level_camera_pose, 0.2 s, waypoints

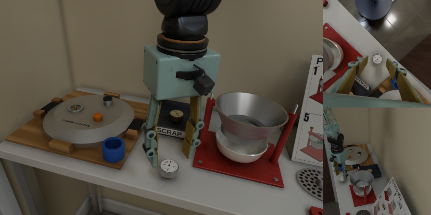R 43 355 401, 0 100 0, -93 0 -37, 75. Camera 425, 3 51 86, 100 -6 0
R511589350500600500407500463075

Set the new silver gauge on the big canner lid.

R511595350500600500407500463064
